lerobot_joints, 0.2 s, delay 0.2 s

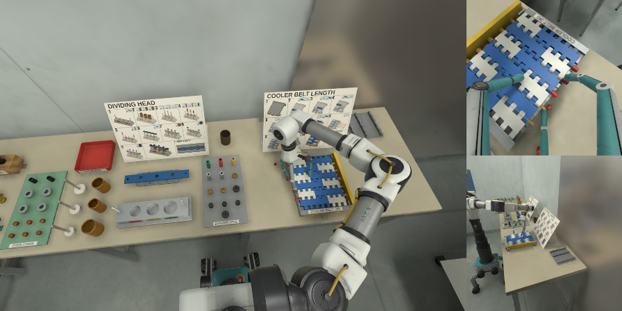R joints 98 51 -111 88 -88 102 115, 452 -346 40, -36 -31 -88, -23 95 -24, 100, tips 0 -56 199, 49 28 200, -49 28 200. Torso joints 368. Base. Head -6 60. Camera 68 -16 996, 49 -5 -87, -10 -99 0
{"j1.pos": 98.2, "j2.pos": 50.7, "j3.pos": -110.8, "j4.pos": 87.9, "j5.pos": -87.7, "j6.pos": 102.5, "j7.pos": 115.5, "grip.pos": 57, "thumb_x.pos": 0.0, "thumb_y.pos": -56.2, "thumb_z.pos": 199.4, "index_x.pos": 48.6, "index_y.pos": 28.4, "index_z.pos": 199.8, "middle_x.pos": -48.5, "middle_y.pos": 28.0, "middle_z.pos": 199.6, "t1.pos": 367.7, "forward.pos": 0.0, "left.pos": 0.0, "turn_left.pos": 0.0, "pan.pos": -5.7, "tilt.pos": 60.2}

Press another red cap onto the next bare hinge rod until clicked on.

{"j1.pos": 98.1, "j2.pos": 52.2, "j3.pos": -110.9, "j4.pos": 90.4, "j5.pos": -88.0, "j6.pos": 102.2, "j7.pos": 116.7, "grip.pos": 57, "thumb_x.pos": 0.0, "thumb_y.pos": -55.5, "thumb_z.pos": 200.1, "index_x.pos": 49.0, "index_y.pos": 28.5, "index_z.pos": 199.8, "middle_x.pos": -48.5, "middle_y.pos": 28.3, "middle_z.pos": 199.8, "t1.pos": 367.7, "forward.pos": 0.0, "left.pos": 0.0, "turn_left.pos": 0.0, "pan.pos": -5.7, "tilt.pos": 60.2}
